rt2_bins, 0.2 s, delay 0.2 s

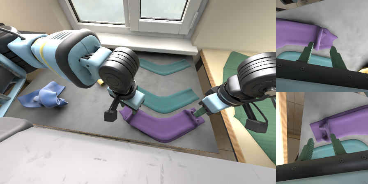R 394 -225 241, 0 0 -100, -48 88 0, 46. L 370 70 238, -1 -1 -100, 41 91 -1, 46. Base. Head 9 57. Camera 227 10 589, 53 8 -84, 15 -99 0

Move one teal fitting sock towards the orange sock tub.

0 129 128 128 128 128 128 149 129 128 128 128 128 128 148 128 128 128 128 128
